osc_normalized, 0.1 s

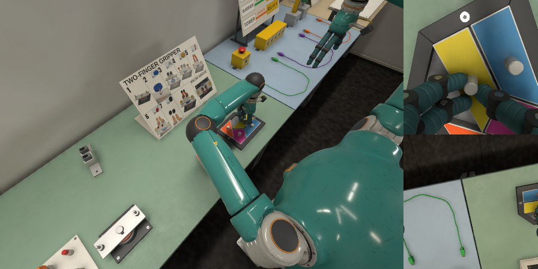R 364 -353 335, 0 0 -100, 0 100 0, 126, tips 0 -75 146, 12 74 147, -12 74 147. L 472 -115 40, 3 -1 -100, -93 35 -3, 4, tips 0 12 145, 12 -11 147, -12 -6 145. Base. Camera 155 373 768, 44 -33 -84, -63 -78 -2

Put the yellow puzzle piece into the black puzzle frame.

[0.000, 0.000, 0.000, 0.000, 0.000, 0.000, -1.00, 0.000, 0.000, 0.000, 0.000, 0.000, 0.000, 0.000, 0.000, 0.000, 0.001, -0.001, -0.008, 0.000, 0.000, 0.000, 1.00, 0.000, 0.000, 0.000, 0.000, 0.000, 0.000, 0.000, 0.000, 0.000, 0.000, 0.000, 0.000]
